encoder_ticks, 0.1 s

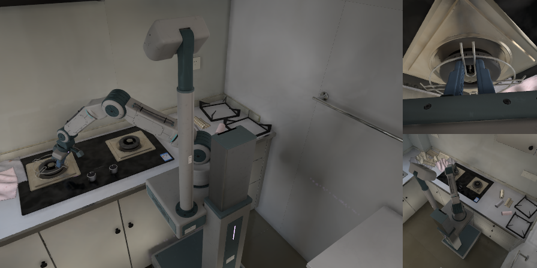R joints -50 57 -8 75 14 24 -9, 573 508 59, 31 30 -90, -69 72 0, 17. Torso joints 543. Base. Camera -724 539 996, 68 -47 -56, -56 -83 2
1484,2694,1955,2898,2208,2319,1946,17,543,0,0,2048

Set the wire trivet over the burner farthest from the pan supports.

1485,2698,1956,2897,2208,2315,1945,0,543,0,0,2048
